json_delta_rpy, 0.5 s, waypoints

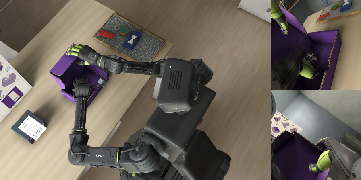R 604 -38 966, 76 17 -63, 62 14 78, 64, tips 15 9 124, 21 88 125, 4 88 125, -13 86 122, -27 84 110. L 517 9 798, -3 -1 -100, -77 64 2, 21, tips 15 -29 124, 21 -65 125, 4 -66 125, -13 -65 122, -27 -68 109. Base. Camera -39 487 2306, 20 -37 -91, -84 -55 4

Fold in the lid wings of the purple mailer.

{"right": {"position": {"x": 0.2, "y": 0.7, "z": -9.0}, "rotation": {"roll": -0.3, "pitch": 1.2, "yaw": 0.1}, "grip": 0.49, "thumb": {"thumb_x": -0.1, "thumb_y": -0.1, "thumb_z": -0.1}, "index": {"index_x": 0.1, "index_y": -14.3, "index_z": -0.9}, "middle": {"middle_x": 0.5, "middle_y": -6.7, "middle_z": -0.3}, "ring": {"ring_x": 0.1, "ring_y": -0.7, "ring_z": 0.0}, "little": {"little_x": 0.0, "little_y": 3.0, "little_z": -1.0}}, "left": {"position": {"x": -1.9, "y": 1.4, "z": -7.5}, "rotation": {"roll": 0.4, "pitch": 1.0, "yaw": 0.0}, "grip": 0.26, "thumb": {"thumb_x": 0.1, "thumb_y": 0.0, "thumb_z": 0.0}, "index": {"index_x": -0.3, "index_y": 0.0, "index_z": 0.0}, "middle": {"middle_x": 1.0, "middle_y": -5.0, "middle_z": 3.0}, "ring": {"ring_x": 0.0, "ring_y": 0.1, "ring_z": 0.0}, "little": {"little_x": -0.1, "little_y": 0.6, "little_z": 0.0}}}
